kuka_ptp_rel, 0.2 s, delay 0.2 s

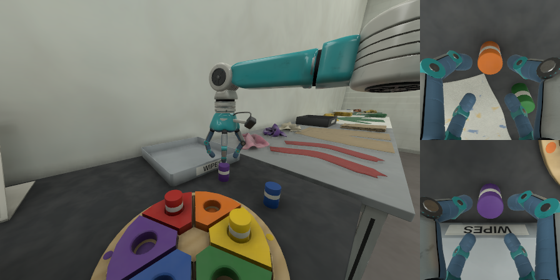R joints 85 21 -68 56 83 -90 -31, 568 -76 86, 0 0 -100, 16 99 0, 53, tips 0 -34 123, 34 0 123, 0 33 123, -33 0 123. L joints 82 90 -87 138 -90 72 37, 314 322 96, -1 0 -100, 89 -46 -1, 54, tips 0 33 123, 34 0 123, 0 -33 123, -34 0 123. Torso joints 402. Base. Camera 171 -6 242, 96 -6 -27, -7 -100 0

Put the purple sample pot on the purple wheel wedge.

R: GRIP(53.3)
L: PTP_REL {A1 -0.30, A2 -0.12, A3 -0.14, A4 0.05, A5 -0.44, A6 -0.21, A7 0.18}
L: GRIP(53.7)
